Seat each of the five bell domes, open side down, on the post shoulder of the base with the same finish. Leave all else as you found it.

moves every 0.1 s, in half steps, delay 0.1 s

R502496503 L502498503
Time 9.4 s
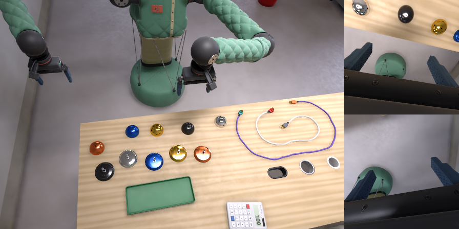C560 R390694397500600500402500483110e329620507 L539670373500600500402500483110e626667448

hold
R499496503
R494496502
R491494501497502499500
R491492501497504499500
R490492502497504499500
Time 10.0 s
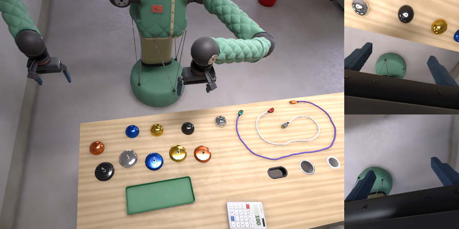C560 R389694396500600499401500484110e328621508 L539670373500600500402500483110e626667448

R486492500496504498500 L501496502
R481492501496504498500
R478492500498504497500
R478490500498506497500
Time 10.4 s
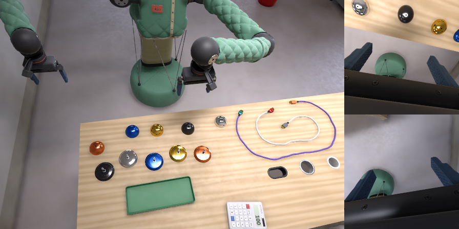C560 R385693396502600497401501487110e325625511 L539670373500600500402500483110e626667447

R476492500496506498500
R476492500495506496500
R473492499495508496500
R470492499495508496500
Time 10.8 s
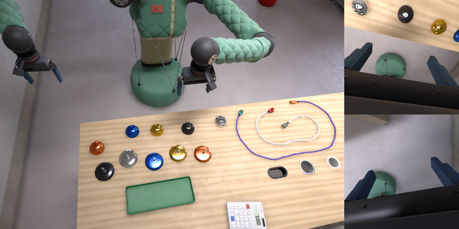C560 R379692395505600494400504491110e322630514 L539670373500600500402500483110e626667447

R470494499495508496500
R472496498494508495500e488538501
R471496496494508495500e487544502
R469498497494508495500
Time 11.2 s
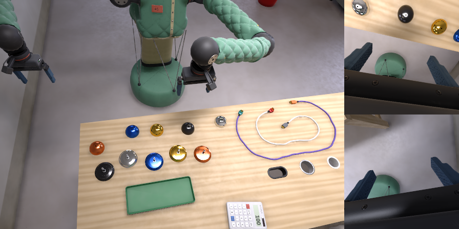C560 R372691394508599489400508497110e319640518 L539670373500600500402500483110e626667447

R471498496494508495500
R472500495495508493500
R475504495495508493500e492544496
R477504494495508493500e492546498
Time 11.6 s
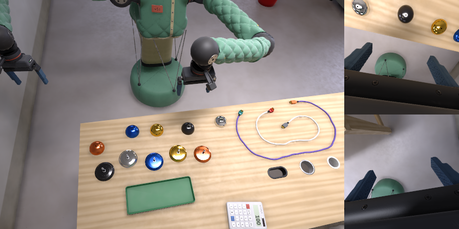C560 R367692392512598485401513502110e317647519 L539670373500600500402500483110e626667448

R478508493494508492500e495542493
R483508493494508492500e496546491
R488508489494508492500e496566483
R491508484495506493500e497578478
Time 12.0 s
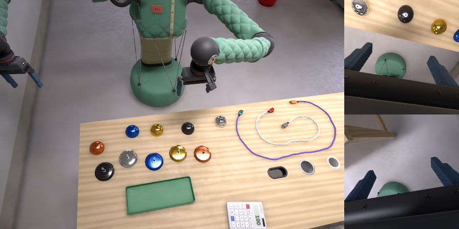C560 R361694388518596480402520509110e315658520 L539670373500600500402500483110e626667448

R495512482495504493500e500588468
R500512478494506492500e501602466
R506510477494506492500e506608459
R511508473494504492500e511604453
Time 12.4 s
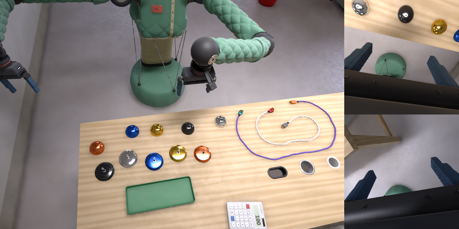C560 R361697383522595476404526512110e315667516 L539670373500600500402500483110e626667448

R517506469494502492500e519600443
R525504463494502492500e522594441
R528504463497502492500e525576441
R533504463498500494500e529568436
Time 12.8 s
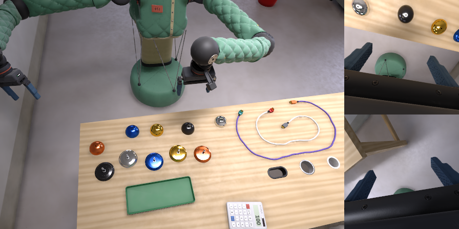C560 R365699374529592472407533513110e318686506 L539670373500600500402500483110e626667448

R537506462498498494500e530558438
R541510462499498496500e533552436
R546510461501498497500e537546431
R549510461502496496500e537536433
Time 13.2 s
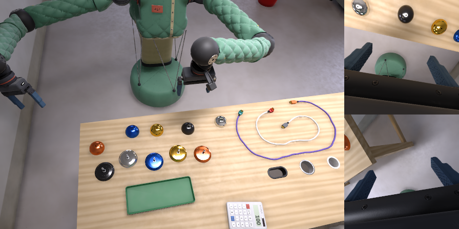C560 R372702366532590472408537512110e323694497 L539670373500600500402500483110e626667448

R551514462503494498500e538530432
R555514464504492499500e542526430
R558512465504492502500e543520432
R559512466505492504500e544514430
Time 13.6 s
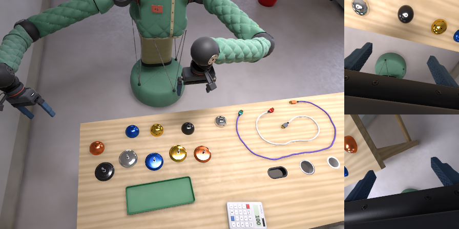C560 R385706356535591477408538508110e332699481 L539670373500600500402500483110e626667448

R560510468505490504500e544508433
R560506471505490504500e543502436
R559504473506492505500e545496435
R559502473506492508500e548496435
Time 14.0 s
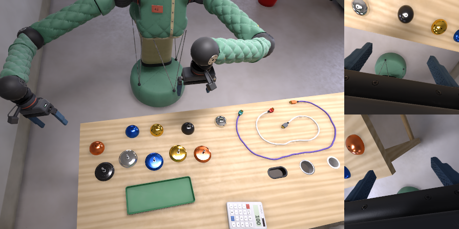C560 R398709349534593484406535503110e340698468 L539670373500600500402500483110e626667448

R558500475506490508500e547492438
R557498477506490508500e547488441
R556494479504490509500e546484444
R552492481504492509500e546482447
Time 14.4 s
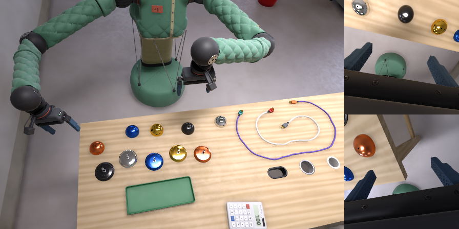C560 R411709343528595491404528498110e348695457 L539670373500600500402500483110e626667448

R549490483504492509500e545480449
R545488484502492510500e543478453
R543486485502492510500e544480455
R539486485502494510500e542478459
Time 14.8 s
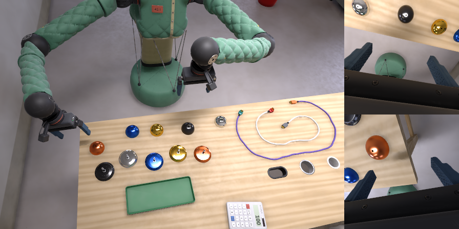C560 R421708338521598496403521492110e355689448 L539670373500600500402500483110e626667448

R535484488502494510500e542474459
R532482490502494510500e538476467
R530482491501494509500e538478467
R528482491501496509500e537480469
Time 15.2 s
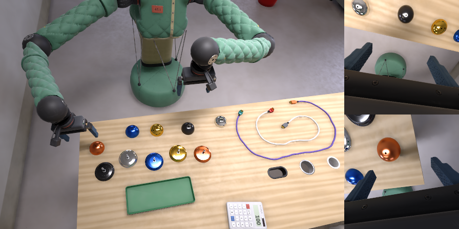C560 R429706335514599499402514488110e362682442 L539670373500600500402500483110e626667447

R526482492500496510500e537480469
R523482494500496510500e536478471
R518484495501496509500e533480474
R517484496500498507500e532484476
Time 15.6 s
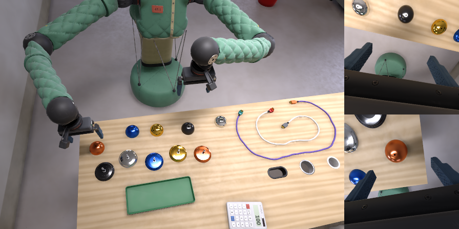C560 R433703333507600500401507485110e366677438 L539670373500600500402500483110e626667447

R517484496499498506500
R512486496501498504500e526490482
R510486498501498504500e525488483
R509486499499498506500e523492484
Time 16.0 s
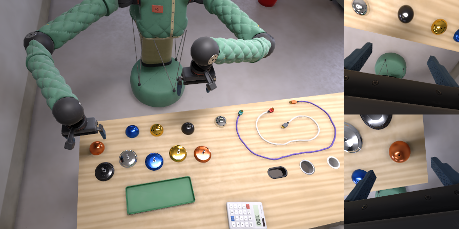C560 R436700332503600500401503484110e369674437 L539670373500600500402500483110e626667447

R507490500e523498484
R506492501e519498489
R503494501501500502500
hold
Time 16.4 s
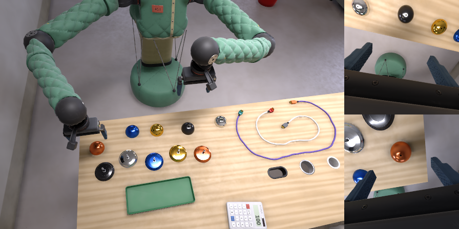C560 R438699331501600500402501483110e371671435 L539670373500600500402500483110e626666448

hold
hold
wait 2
R501494504
R502492506
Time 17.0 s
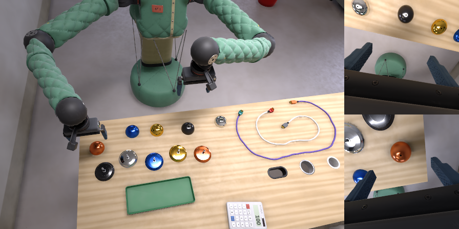C560 R437699331500600500402500483110e371671435 L539670373500600500402500483110e626666448

R503492505
hold
hold
hold
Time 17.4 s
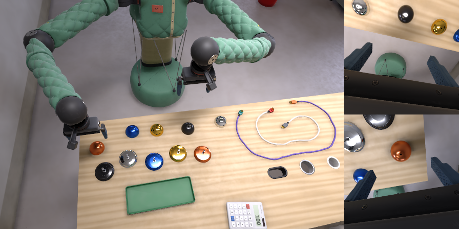C560 R438698331500600500402500483110e371671435 L539670373500600500402500483110e626666448

R502510503500500500476
R502526503
R502550503
R502566503
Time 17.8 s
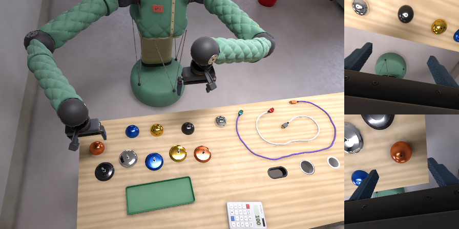C560 R438705331500600501402500483086e370674436 L539670373500600500402500483110e626666447

R504570502
R504562502e508530497
R502550503e510520493
R502536503
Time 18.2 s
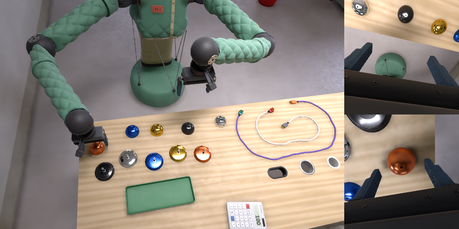C560 R438719331500600501402500483086e369680437 L539670373500600500402500483110e626667447

R502524503
R501514502500500500468
R501506502
hold
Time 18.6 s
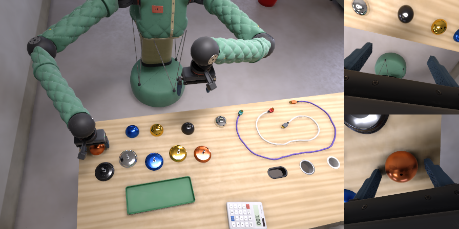C560 R438724331500600501402500483072e369682437 L539670373500600500402500483110e626667447

hold
hold
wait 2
R501478502 L512496511e508490504
R506456501 L527496518e529470517
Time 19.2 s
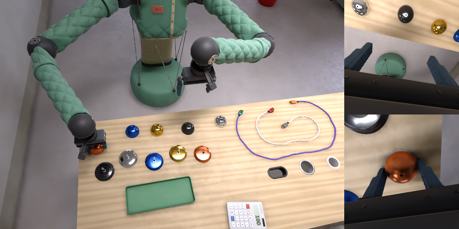C560 R438724331500600501402500483062e369681437 L539670373500600500402500483110e628666448

R519430504 L547494529e552456532
R536416502 L562496537e563454542
R563426500 L573496542e571442553
R585452500 L575498545e573432564
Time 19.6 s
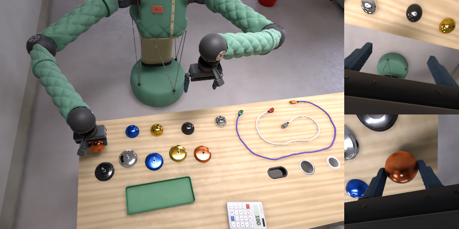C560 R444709331500600500402500483062e374675433 L550670379501600500402501483110e644653459

R597478499498500501500 L572496545e562428564
R603492497 L574496544e559448564
R604498499 L574496544e554486553
R607498499 L575498545e553510548
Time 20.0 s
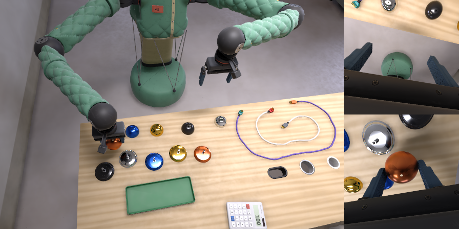C560 R465705331500600500401500483062e388674426 L566670389500600500402500483110e658641475

R608496498 L576496547e549516546
R605496498 L576496547
R604494499 L573496546
R602496500 L572498545
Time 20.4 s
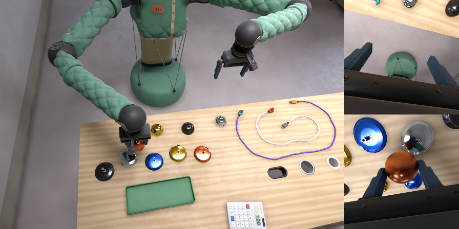C560 R489705330500600500402500483062e405673419 L583670399500600500402500483110e671644488

R602498500e597498472 L572496545
R604498499e601498474 L572496545
R604494499e604500479 L571496546
R604496499e611500481 L571496546
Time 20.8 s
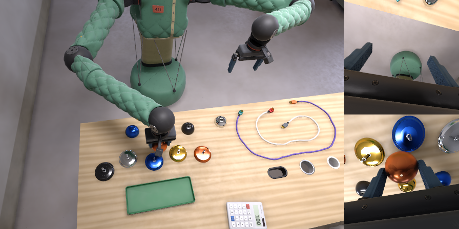C560 R512705329499600500402500483062e424672414 L599670408500600500402500483110e681647502

R603496497e612496486 L572496545e534518557
R603496497e615496491 L572496545e531518556
R602496500e619496496 L570496544e529514556
R598500501e619500500 L567498544
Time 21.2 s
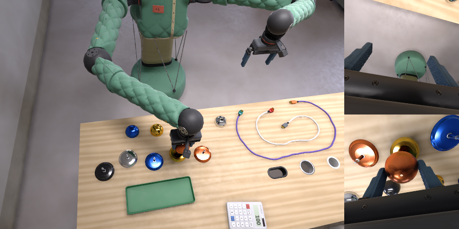C560 R536705328499600500402500483062e445670412 L616670418500600500402500483110e689650517

R587502499e613496505 L561496538
R572506499 L552496532
R543510499 L533496523
R523512501 L521496517
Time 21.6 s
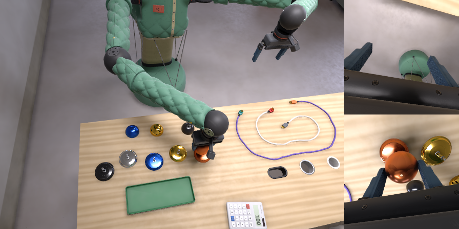C560 R554707328499600500402499483062e462669413 L629670426500600500402500483110e694653528

R506506501
hold
R499498503
L499496503
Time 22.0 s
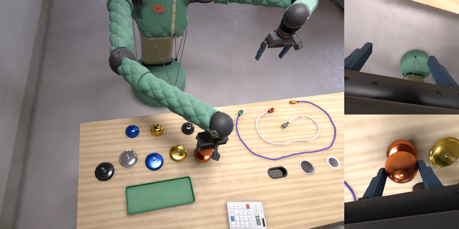C560 R556708328500600500402500483062e463670413 L631670427500600500402500483110e694653529

hold
R497496502
R494496502 L494494502
R491496501 L494492502
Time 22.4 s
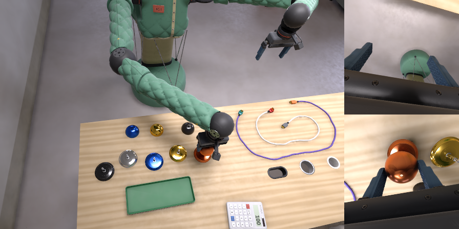C560 R556709328500600500402500483062e463670413 L631670427500600500402500483110e694653529

hold
hold
hold
R498514501
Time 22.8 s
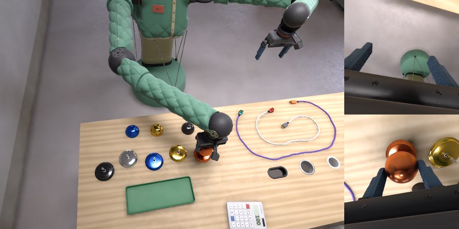C560 R556709327500600500402500483062e463670413 L631670427500600500402500483110e694653529

R497528499 L497496502
R497528499
R497514499
R497504502
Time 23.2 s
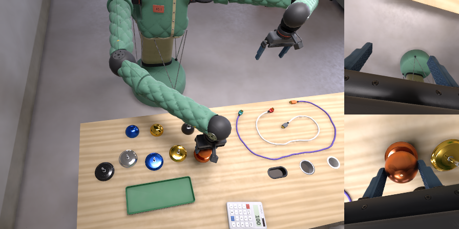C560 R556714327500600500402500483062e463673413 L631670427500600500402500483110e694653529

hold
hold
hold
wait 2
R499496503
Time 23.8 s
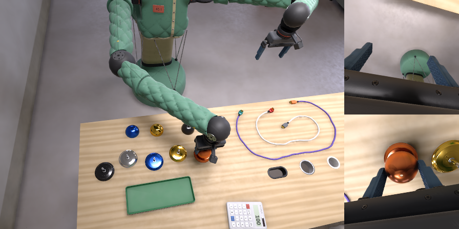C560 R555715327500600500402500483062e462673413 L631670427500600500402500483110e694653529

R501496504
R499496503
hold
hold
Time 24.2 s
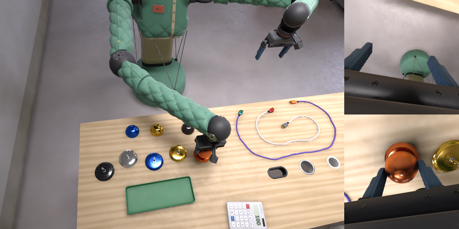C560 R556715327500600500402500483062e463673413 L631670427500600500402500483110e694653529

hold
R498502504
R498510504
R497512502
R497508502
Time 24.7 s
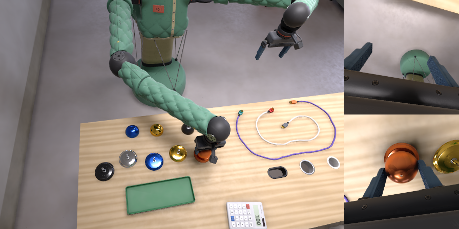C560 R556717327500600500402500483062e462675413 L631670427500600500402500483110e694653529

R497506502
R499504503
hold
hold
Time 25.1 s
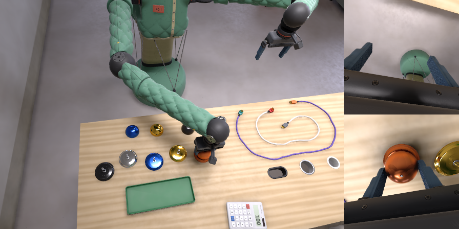C560 R556718327500600500402500483062e462676413 L631670427500600500402500483110e694653529

R497496502
hold
R497498502
R497502502
R497506502
R498506501
R499504503500500500524
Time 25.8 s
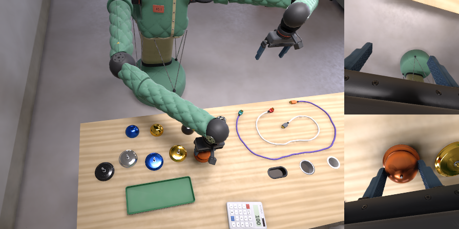C560 R556720327500600500402500483062e462677413 L631670427500600500402500483110e694653529

hold
hold
hold
R497496502
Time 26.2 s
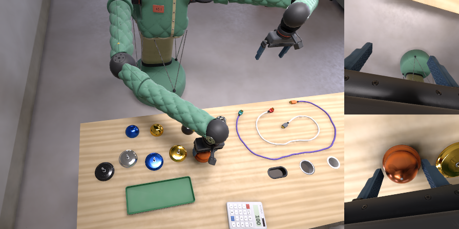C560 R556721327500600500402500483086e462677413 L631670427500600500402500483110e694653529

hold
R497494502
R498480504
R500462507
R510442522e523474501
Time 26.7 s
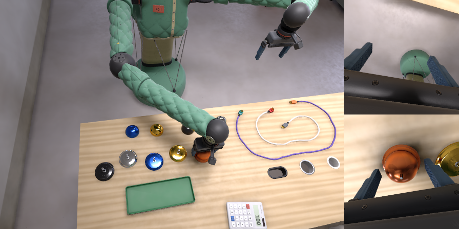C560 R556718327500600500402500483086e462675413 L631670427500600500402500483110e694653529

R523430540e521472502
R536444563e517484503 Le497496492
R546470577e517498503
R549490585e518512502
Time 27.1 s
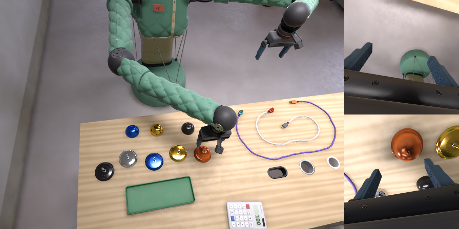C560 R562707338500600499402500483086e461670413 L631670428500600500402500483110e694652530

R552494586502500499500e519516504
R553498590e524518503
R550498587e527516503
R547500579e528512505
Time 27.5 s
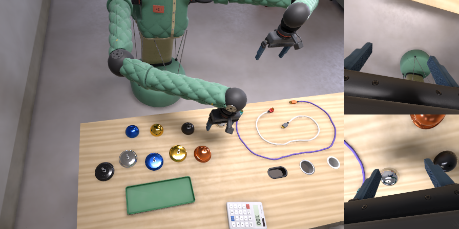C560 R574706357500600500402500483086e462672413 L631670427500600500402500483110e694652529

R542506571
R527512549
R513516525
R502510510
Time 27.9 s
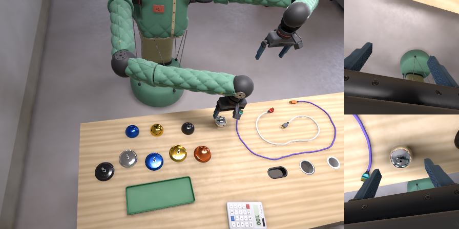C560 R582708369500600500402500483086e465675413 L631670427500600500402500483110e694652529

hold
hold
hold
R497508499
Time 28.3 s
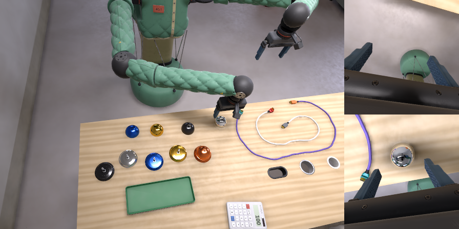C560 R582709370500600500402500483086e465675413 L631670427500600500402500483110e694652529

R496522498
R496538498
R496546498
R496544501
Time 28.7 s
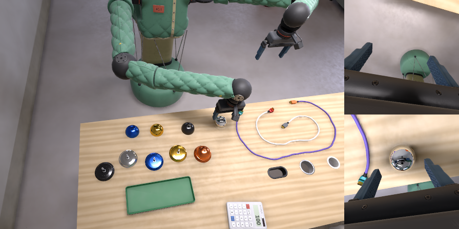C560 R582716369500600500402500483086e464680413 L631670427500600500402500483110e694652529

R497534502
R498520501
R498512501499500498468
R497506502
